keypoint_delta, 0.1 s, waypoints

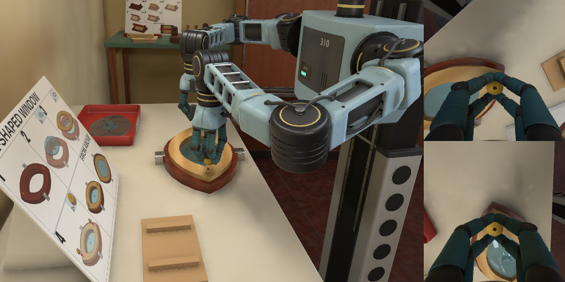R -45 408 1127, -1 100 1, 100 1 -7, 0, tips 19 -4 130, 19 7 131, -19 7 130, -19 -6 130. L 5 407 832, 1 100 -1, -42 -1 -91, 0, tips 19 6 130, 19 -6 130, -19 -5 131, -19 6 131. Base. Camera 493, 1 40 92, 100 -3 0

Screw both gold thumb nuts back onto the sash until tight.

R503508497500500498500500498t499510495i500484492m500487494r500514493 L499508505497501501497501501t500493497i500513494m500516492r500484492 B500500500
